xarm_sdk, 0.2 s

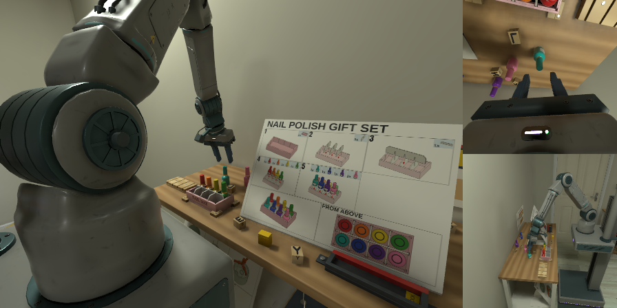R 535 286 108, 33 9 -94, -27 96 0, 42. Base. Camera 19 -290 341, 67 69 -27, 71 -70 -6
arm.set_servo_cartesian([534.6, 286.0, 107.8, -179.8, 20.0, -164.0])
arm.set_gripper_position(325)
base.move(0.0, 0.0, 0.0)

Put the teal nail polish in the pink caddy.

arm.set_servo_cartesian([534.5, 286.2, 91.0, -179.8, 20.0, -164.0])
